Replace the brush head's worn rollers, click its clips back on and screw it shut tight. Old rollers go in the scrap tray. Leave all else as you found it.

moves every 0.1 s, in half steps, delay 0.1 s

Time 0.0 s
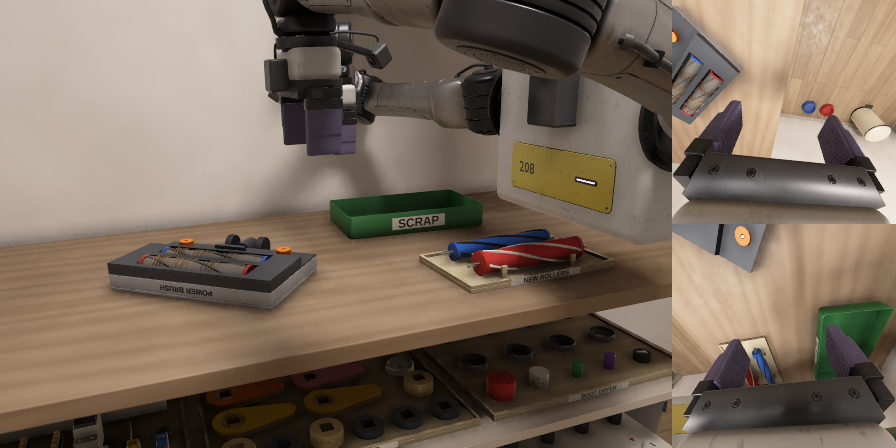C516 R501535506500600500467500594094e515516581 L494522419500600500533500406094e534487349

hold
R499502487 L498506492500508500500
R494506468 L495516478500520500500
R493512444500502500500 L493524467500530500500
R497516427e434506439 L493526460500536500500
R503520417500502500500e434488432 L491528459500538500500
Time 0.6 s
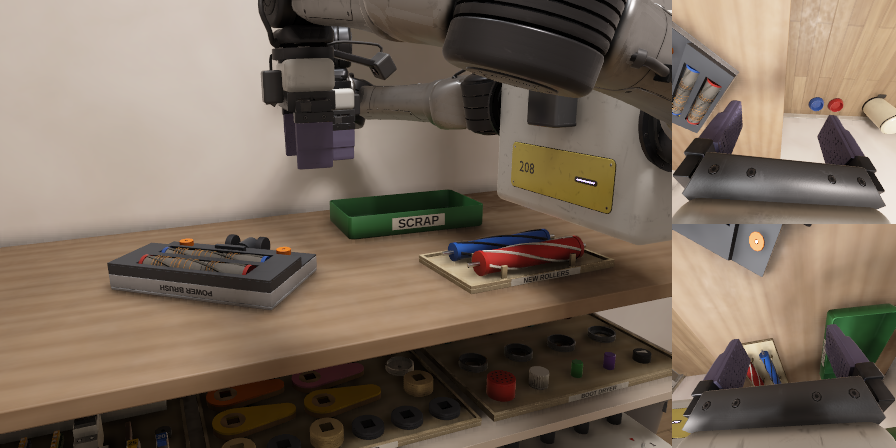C516 R500537495500600500468500595094e504518572 L493526413500600500513500401094e536491344

R508520413e435482423 L491530459500538500500
R510520409500502500500e436488419 L491530461500538500500
R514520407e442484413 L491532459500538500500e507518485
R518520409498504499500e447488409 L491530459499540502500e513526475
R519520410e453498406 L491530459499540502500e514530474
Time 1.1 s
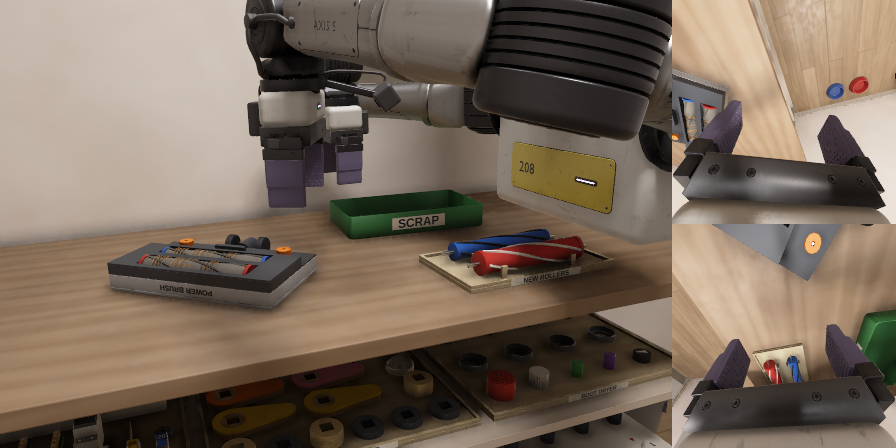C516 R503543471500600501470500595094e488514549 L491534402500600500477500403094e539498337

R521522411499502502500 L493532460500538500500e516526475
R522520410499502502500 L493528460500538500500
R524520411 L491528459500538500500
R524520411498502499500 L491530459500538500500
R523520412 L493532460500538500500
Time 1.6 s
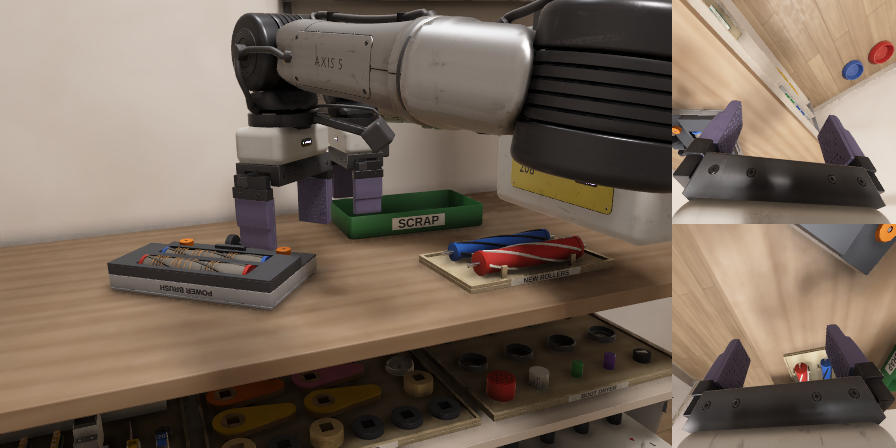C516 R509548447500600500472500596094e479516521 L488542391500600500444500417094e543505331

R524522411500502500500 L493530460500538500500
R524522411500502500500 L491530459499538502500
R524520411 L491530459499538502500
R523520412498502499500 L491528459500538500500
R523520412500504500500 L491530461500540500500
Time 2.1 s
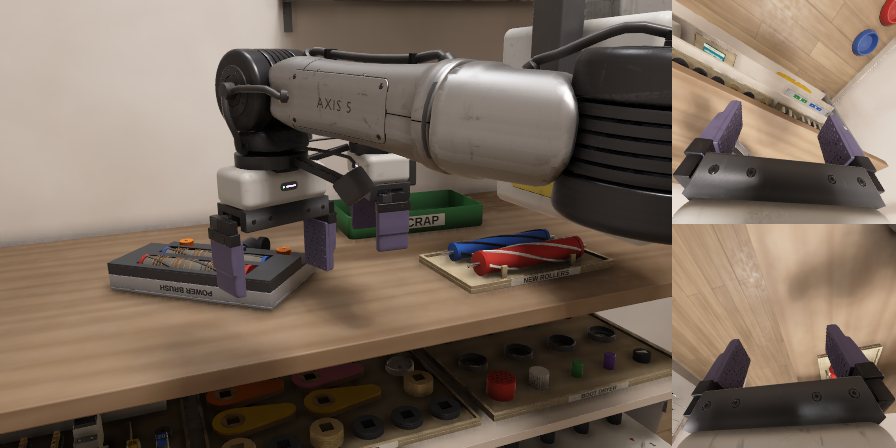C516 R516554423500600500474500597094e479519495 L486551380500600500419500442094e548510326

R523520415 L491530461500540500500e517508485
R521518419497502501500 L493530460500538500500e517510485
R518516431 L491526461500534500500
R513512446 L493524467499530502500
R508508469500502500500 L495516478499522502500
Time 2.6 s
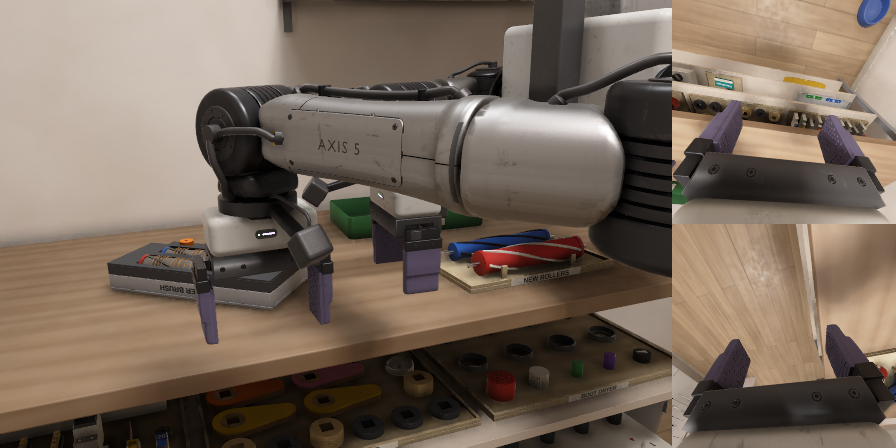C516 R521559403500600500476500597094e484521475 L484558370500600500404500472094e551514323

R503502488 L498508492
hold
hold
hold
B501500498
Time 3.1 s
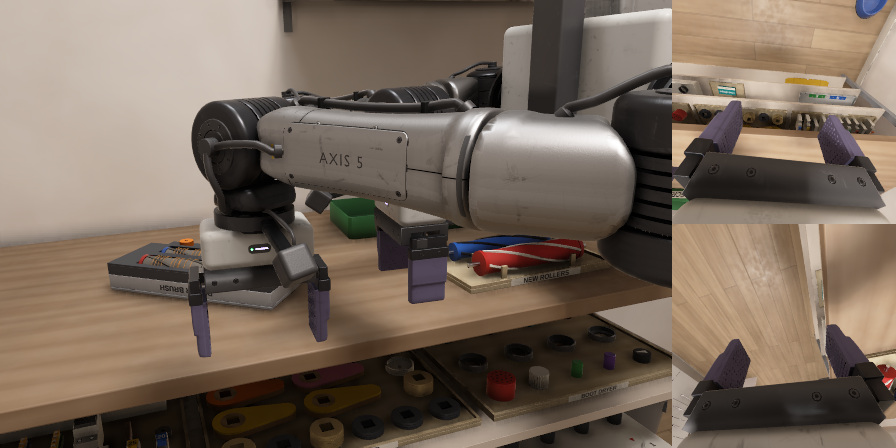C516 R522559401500600500477500597094e484521474 L484559369499600500403499476094e552514323

B502500491
B504500481
B507500471
B510500462
B512501454
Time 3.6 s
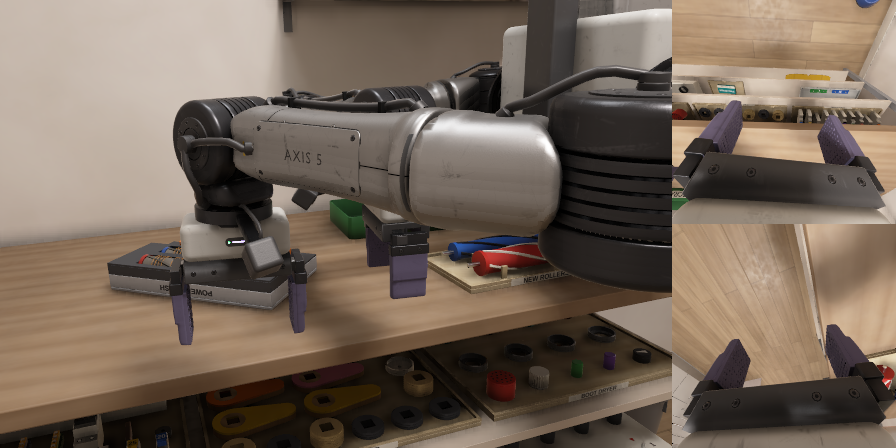C516 R515559407500600500485500599094e483521482 L475559378500600500401500484094e538514326

B514501447
B516502440
B518503434
B519504428
B520505424
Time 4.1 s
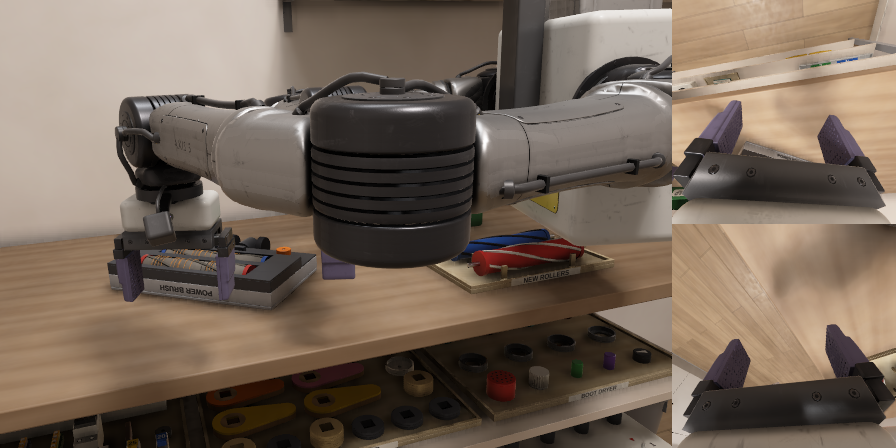C516 R498559424500600500508500600094e485521505 L452559405500600500400500507094e502514340

B521507421
B522509418
B522510417
B521511418
B519512420
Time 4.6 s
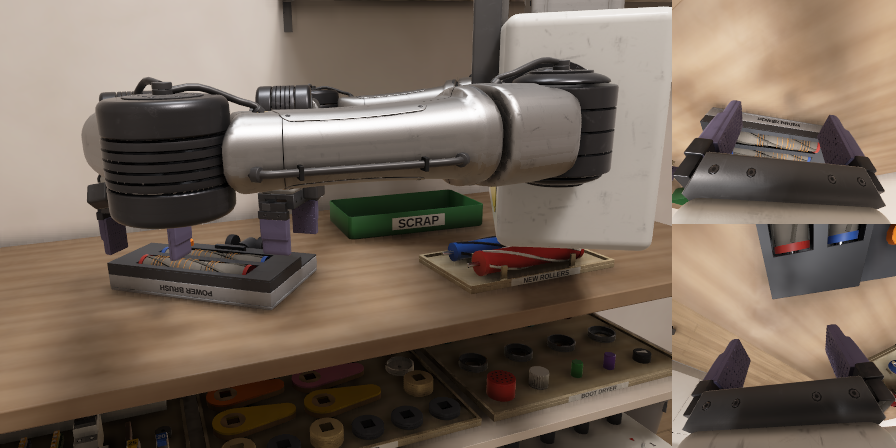C516 R482559449500600500537500593094e494521530 L432559444500600500407500537094e461514368

B518512422
B516513425
B514513429
B513512435
B511512442
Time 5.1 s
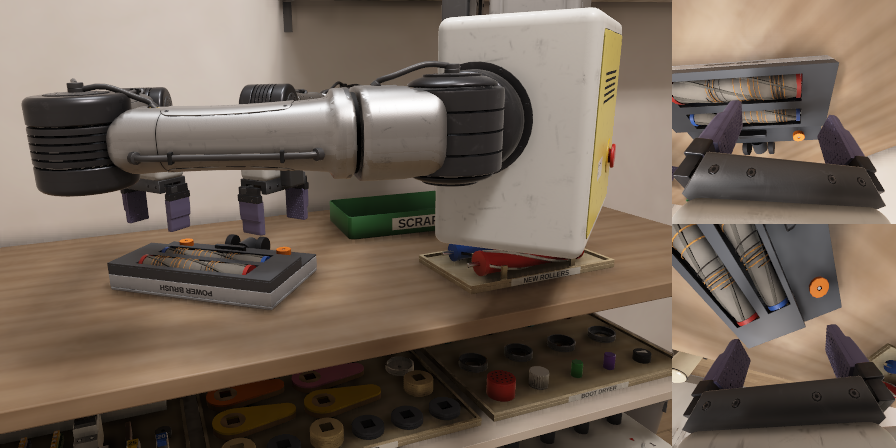C516 R477559469500600500559500581094e506521543 L427559477500600500419500559094e438514393

B508511449
B506509456
B505507465
B504505474
B502504484
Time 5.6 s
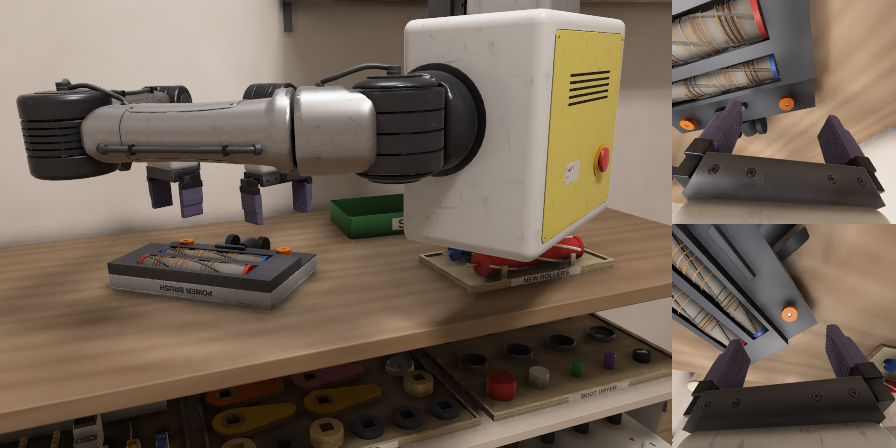C516 R476559482500600500572500570094e519521551 L429559498500600500430500572094e425514415

B501502493
hold
hold
hold
hold
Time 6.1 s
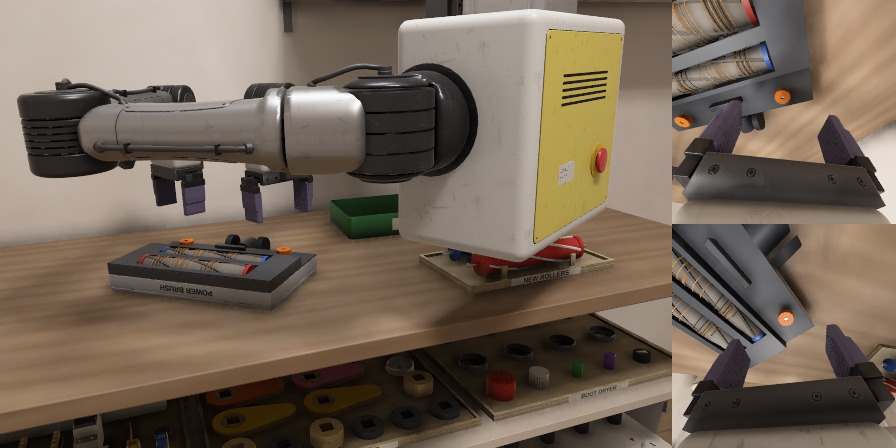C516 R476559484500600500573500568094e521521552 L429559501500600500432499573094e423514419

hold
R500506500500514500460 L502514501500514500460
R502514501500528500460 L502528501500528500460
R502518501500534500460 L503538502500534500460
R503518499500536500500 L503538502500536500460
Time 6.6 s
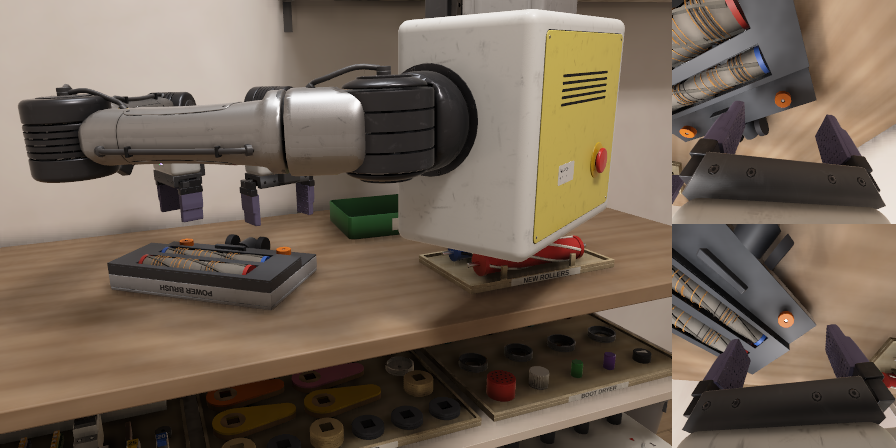C516 R477561484500600500582500558094e521522552 L429563501500600500442500581083e423516419

R501518498500538500500 L503536502500534500460
R500518500500538500460 L503530502500536500465
R500518500500536500460 L502518501500562500500
R502520501500536500465 L500506500500592500500e500498500
R502518501500536500500 L500500500502604501500
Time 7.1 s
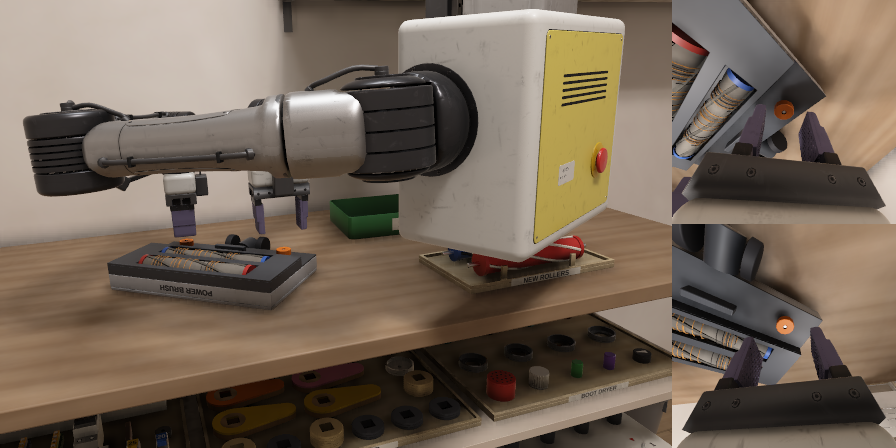C516 R477566484500600500596500527057e522526552 L430570501500600500484500599038e423520420

R502518501500536500500 L500500500502608501500
R503518499500534500500 L500500500500608500500e499494497
R503516499500530500500 L500500500500600500500
R500508500500518500500 L499498502500564500500
L500500500500524500500
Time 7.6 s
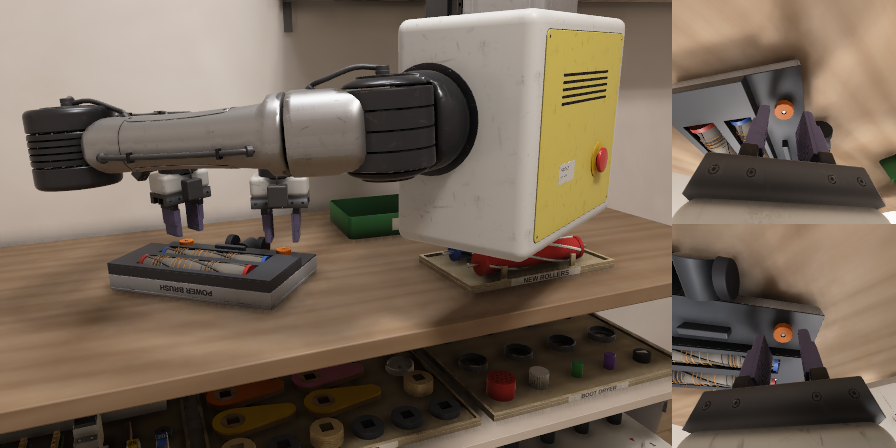C516 R477570484500600500600500496035e522530552 L430570501501600501570499571035e423519420

hold
hold
R500518500 L500518500
R499536502 L500536500
R501538503 L502538501
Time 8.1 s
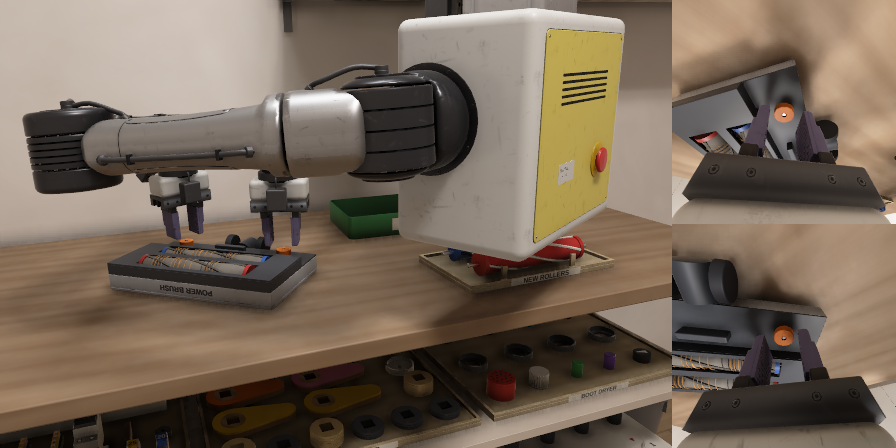C516 R477573484500600500600500496035e523531552 L430573501501600501573499568035e423520420

R502526501 L500526500
R500514500 L500514500
hold
hold
R500500500500500500465 L500500500500500500465
hold
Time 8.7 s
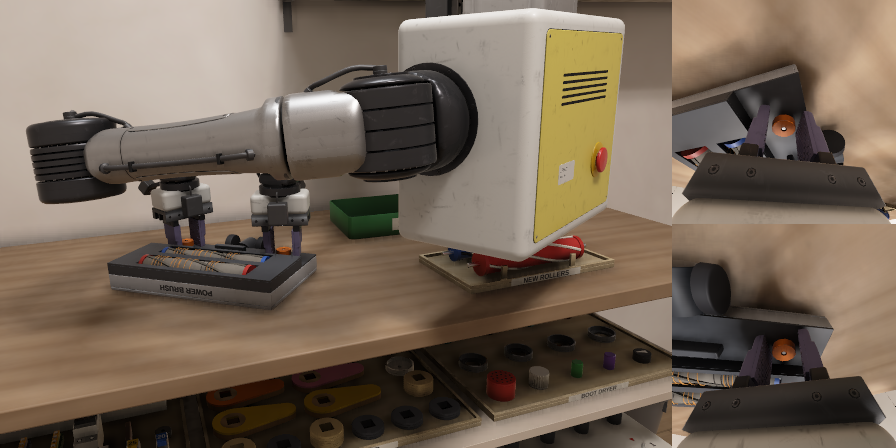C516 R477578484500600500600500496035e523534552 L430578501501600501573499568035e423523420

hold
hold
hold
hold
hold
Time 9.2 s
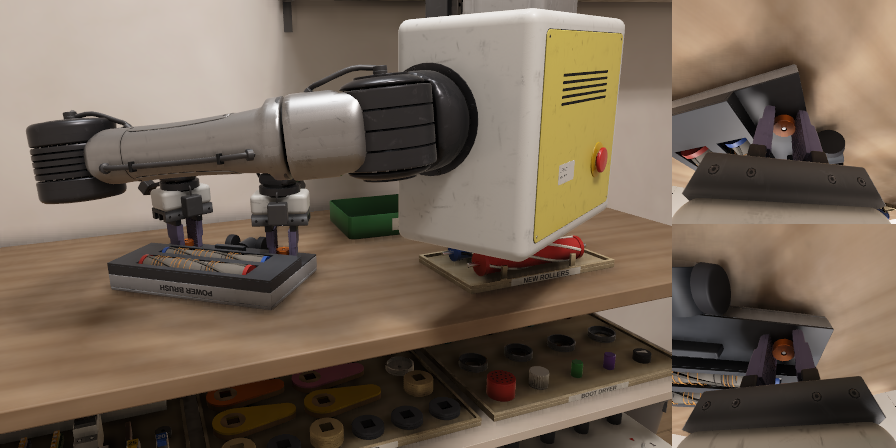C516 R477578484500600500600500496024e523534552 L430578501501600501573499568024e423523420

hold
hold
hold
hold
L500500500500488500500
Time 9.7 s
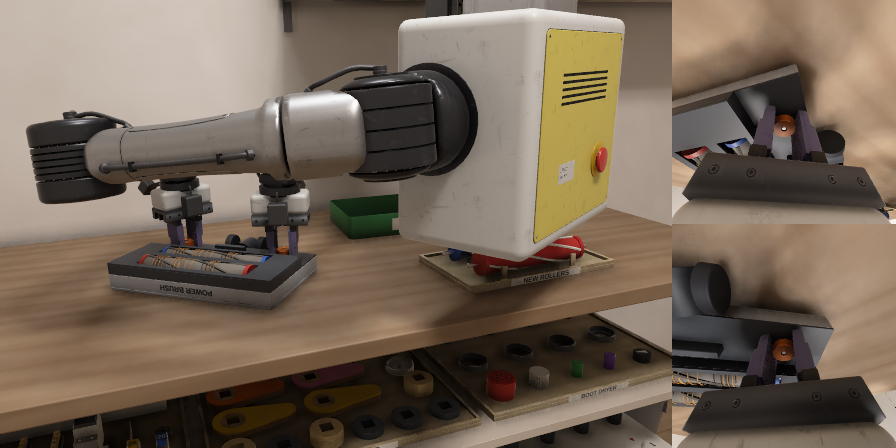C516 R477578484500600500600500496024e523534552 L430578501501600501573499568023e423523420

L500500500500470500500
L500500500500448500500
R500500500500498500500 L500500500500434500500e499496497
R500500500500488500500 L500500500500442500500
R500500500500472500500 L500500500500454500500
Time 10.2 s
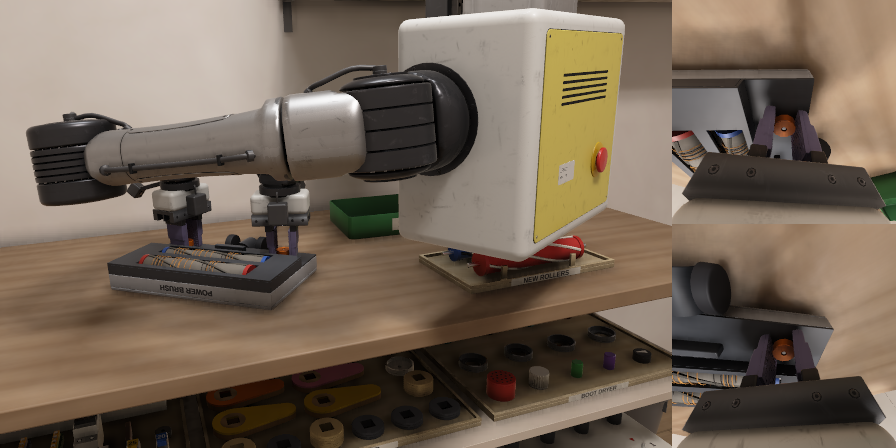C516 R477578484500600500600500497024e523534552 L430578501500600501546499589023e423523420

R500500500500448500500e498484503 L500500500500446500500
R500500500500428500500 L500500500500430500500
R500500500500410500500 L500500500500410500500
R500500500500396500500 L500500500500396500500e501502503
R500500500500390500500 L500500500500390500500
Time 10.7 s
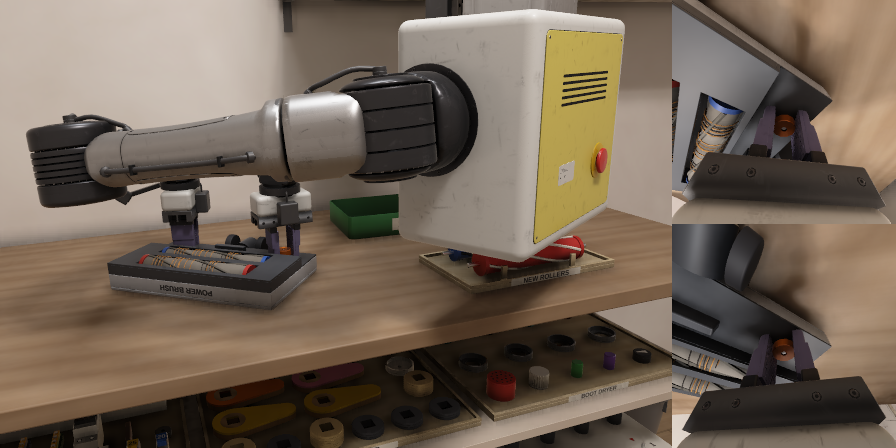C516 R477578484500600500583500556023e523530552 L430578501499600501477499597023e423524420

R500500500500388500500 L500500500501388498500
R500500500500388500500 L500500500501388498500e501504503
R500500500500388500500 L500500500500388500500
R500500500500388500500e497480501 L500500500500388500500
R500500500500388500500 L500500500501388498500
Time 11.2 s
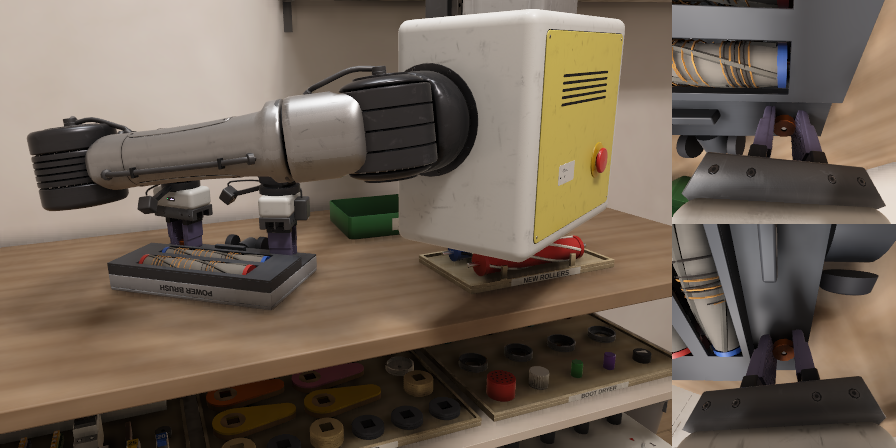C516 R477577484500600500505500600023e522528552 L430577501499600500408499540023e423525420

R500500500500388500500 L500500500501388498500
R500500500500388500500 L500500500500388500500e501504503
R500500500500388500500 L500500500500388500500
R500500500500388500500 L500500500501388498500
R500500500500388500500e497484498 L500500500501388498500
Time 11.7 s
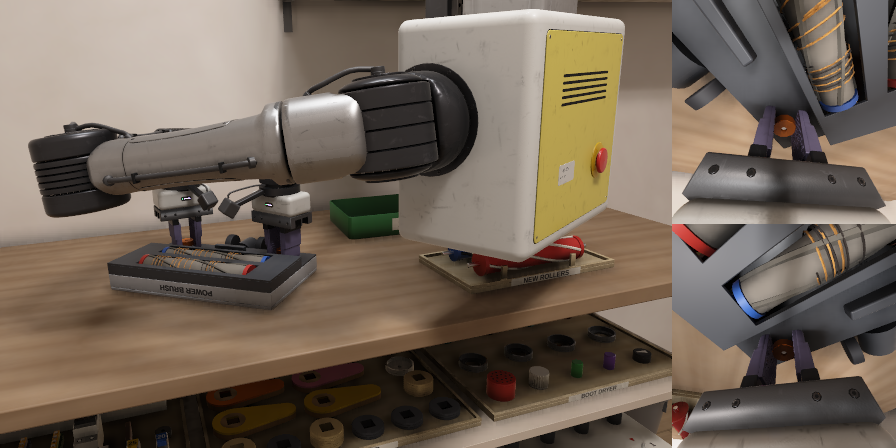C516 R477577484500600500411500546023e521523552 L430577501499600499425499434023e424528420

R500500500500388500500 L500500500501388498500
R500500500500388500500 L500500500501388498500e500502500
R500500500500388500500 L500500500501388498500
R500500500500386500500 L500500500501388498500
R500500500500388500500 L500500500501388498500
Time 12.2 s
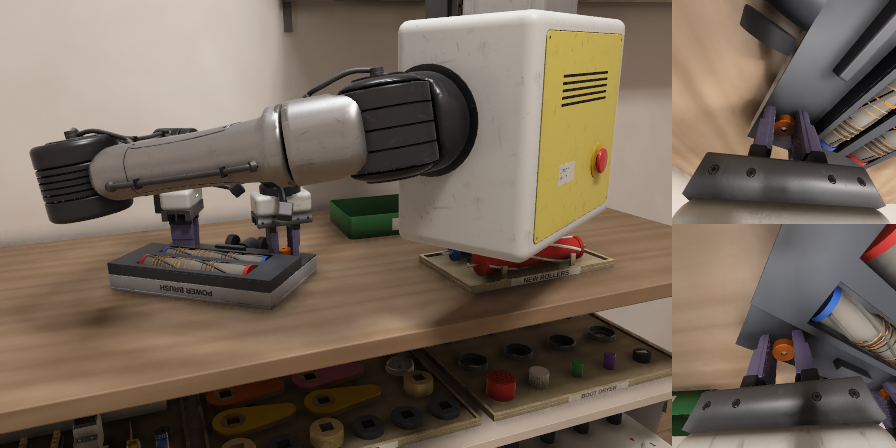C516 R477577484500600500415500447023e521520552 L430577501500600499519499402023e424530420

R500500500500388500500e498486499 L500500500501388498500
R500500500500388500500 L500500500500396500500
R500500500500388500500 L500500500500434500500
R500500500500396500512 L500500500500476500512
R500500500500434500500 L500500500500496500500
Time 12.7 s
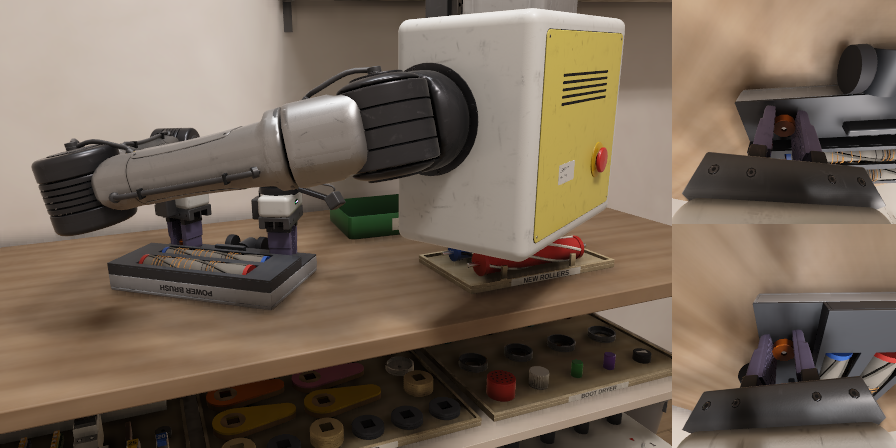C516 R477577484500600500492500400023e521518552 L430577501501600499584499445023e425532420

R500500500500476500500
hold
hold
hold
hold
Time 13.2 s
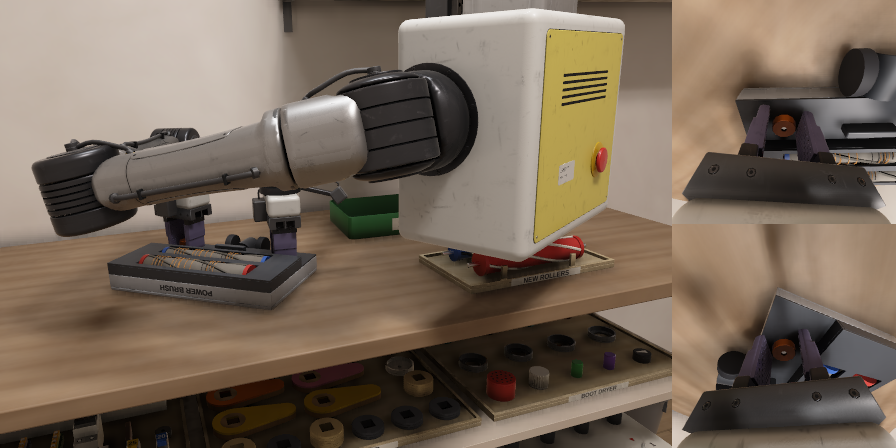C516 R477577484500600500521500402035e521518552 L430577501501600500585499447035e425532420

hold
R500500500500546500500
R500500500500592500500e500500500 L500500500500508500500
R500500500500610500500 L500500500500546500500e498492499
R500500500500612500500 L500500500500586500500
R500500500500612500500 L498500499500606500500
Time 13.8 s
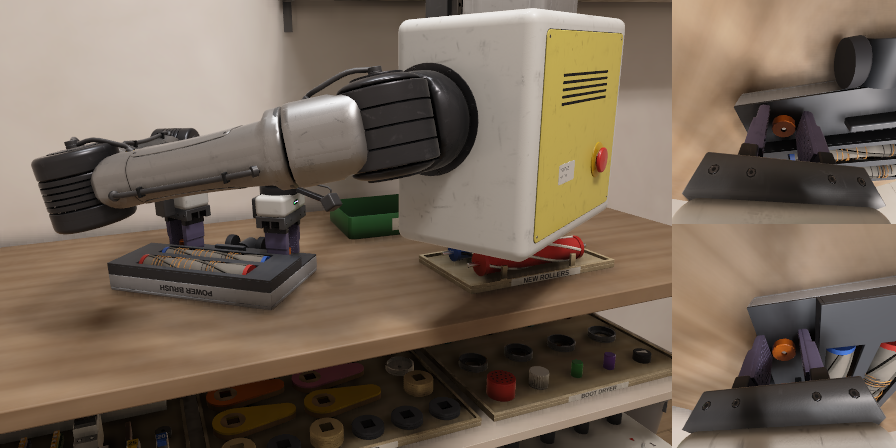C516 R477577484500600500450500414035e521519552 L430577501500600499563499422035e424531420

R500500500500612500500 L500500500500612500500e497484501
R500500500500612500500 L500500500500612500500
R500498500500612500500e500502500 L500498500500612500500
R500500500500612500500 L500500500500612500500
R500500500500610500500 L500500500500612500500
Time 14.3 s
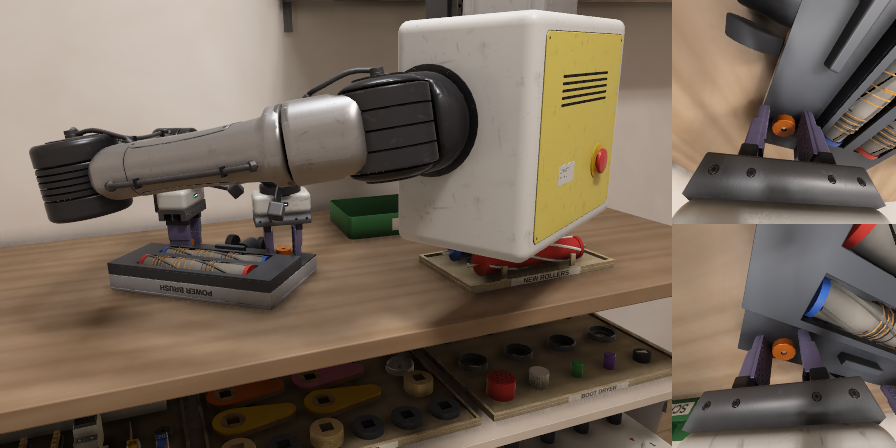C516 R477577484500600500400500499035e521521552 L430577501500600499465499406035e424528420

R500500500500612500500 L500500500500612500500
R500500500500612500500 L500500500500612500500e499490502
R500500500500612500500 L500500500500612500500
R500500500500612500500 L500500500502612501500
R500500500500612500500e502508501 L500500500500612500500
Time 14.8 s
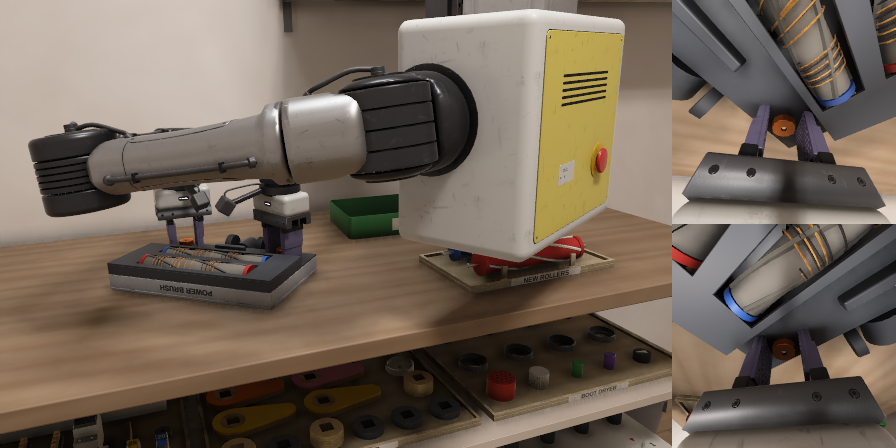C516 R477577484500600501440500580035e522524552 L430577501500600500404499472035e424527420

R500500500500612500500 L500500500500612500500e499488502
R499500502500612500500 L499500502500612500500
R500500500500612500500 L500500500500610500500
R500500500500612500500 L500500500500610500500
R501500498500610500500 L500500500502612501500e498490499
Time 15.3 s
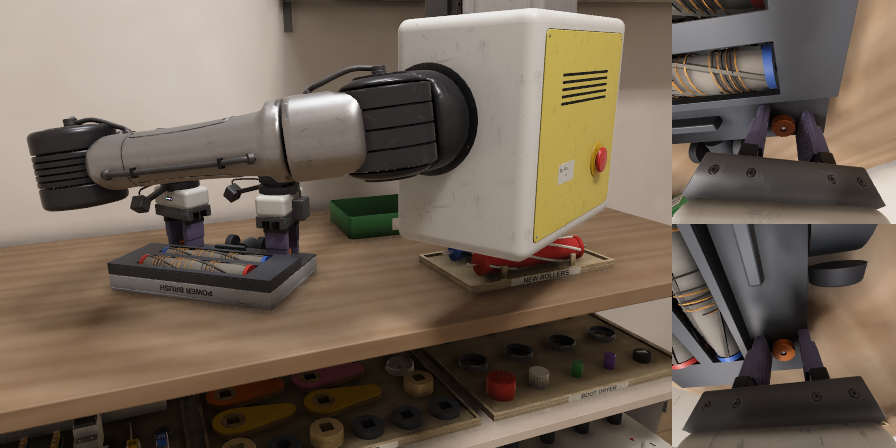C516 R477577484500600500547500588035e522528552 L430577501500600500434500575035e423525420

R500500500500612500500e505514503 L500500500502612501500
R500500500499612502500 L500498500499612502500
R500500500500612500500 L500500500499612502500
R500502500500604500500 L502502501500612500500
R500502500500566500500 L500500500500612500500
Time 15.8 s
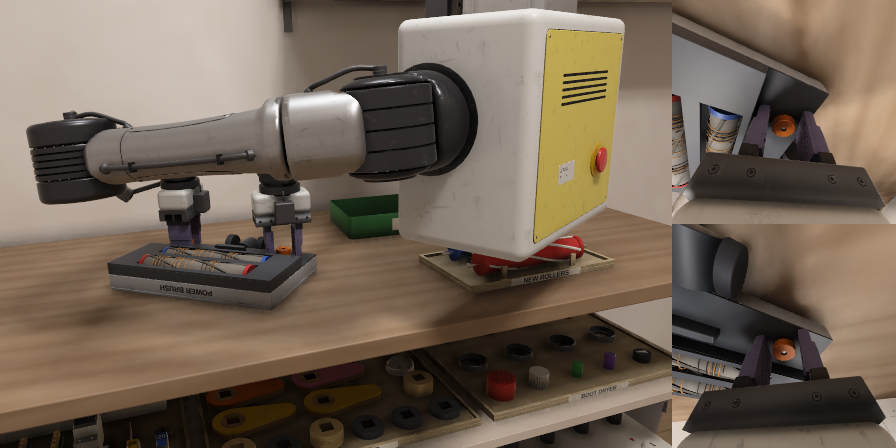C516 R477577484500600500600500506035e523533552 L430577501500600500532500595035e423523420

R500500500 L500498500500604500500e499490502
Re499492502 L500500500500566500500
L500500500
R500498500500500500500 L500500500500504500500
R500500500500500500465 L500502500500500500465
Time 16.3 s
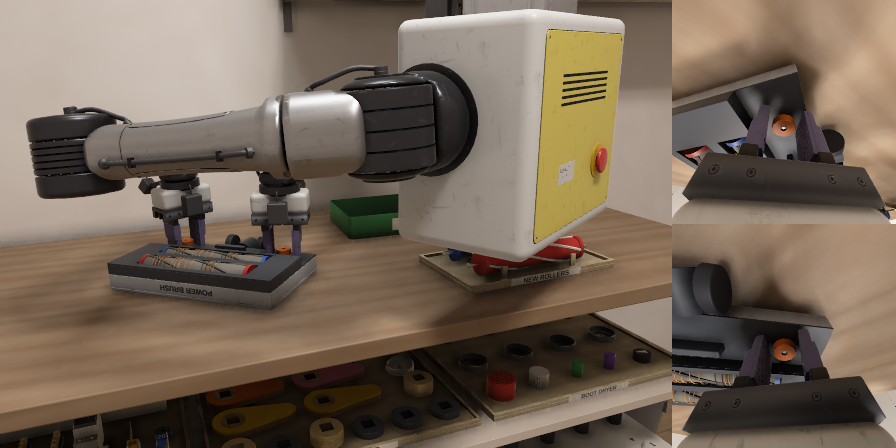C516 R477577484500600500600500496035e523533552 L430577501500600500574500568035e423522420

R500500500
L500500500
hold
hold
hold
